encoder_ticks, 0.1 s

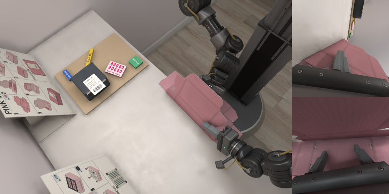R joints 16 12 -92 87 61 -52 28, 411 -28 17, 74 11 -66, 15 -99 0, 76. L joints 37 27 -76 62 -31 36 101, 464 56 57, 1 -95 -32, -15 -32 94, 0. Torso joints 930. Base. Camera 742 107 864, -22 -34 -91, -74 67 -7
2228,2181,1007,3038,2739,1461,2364,76,2468,2351,1189,2756,1692,2454,3192,0,930,0,0,2048

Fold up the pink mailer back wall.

2228,2183,1014,3033,2716,1456,2381,76,2450,2379,1195,2854,1690,2307,3217,0,929,0,0,2048
